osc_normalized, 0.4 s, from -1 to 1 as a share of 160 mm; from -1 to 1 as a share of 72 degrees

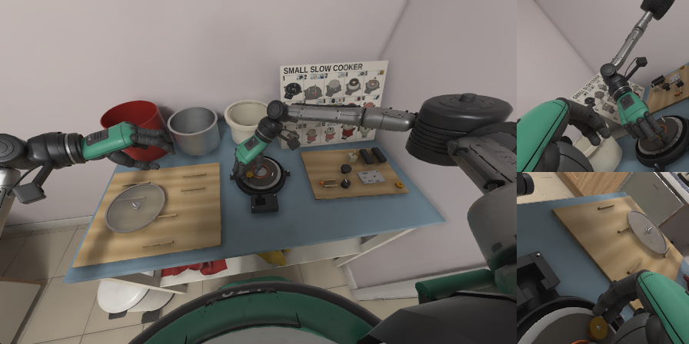R 459 -46 50, 0 0 -100, -32 95 0, 28, tips 14 25 124, 24 69 125, 6 69 125, -10 40 66, -21 39 60. L 426 174 198, 20 -54 -81, -27 77 -58, 46, tips 15 -16 125, 24 -77 125, 6 -77 125, -10 -40 66, -21 -39 60. Base. Head -9 48. Camera 103 -13 511, 61 -10 -79, -16 -99 1

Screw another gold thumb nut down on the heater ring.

[0.003, 0.005, 0.003, 0.001, 0.000, 0.260, 0.41, 0.000, 0.000, 0.000, 0.000, 0.000, 0.000, 0.000, 0.000, 0.000, 0.000, 0.000, 0.000, 0.000, 0.000, 0.000, 0.000, 0.000, 0.000, 0.000, 0.000, 0.000, 0.04, 0.000, 0.000, 0.000, 0.000, 0.000, 0.000, 0.000, 0.000, 0.000, 0.000, 0.000, 0.000, 0.000, 0.000, 0.000, 0.000, 0.000, 0.000, 0.000, 0.000]
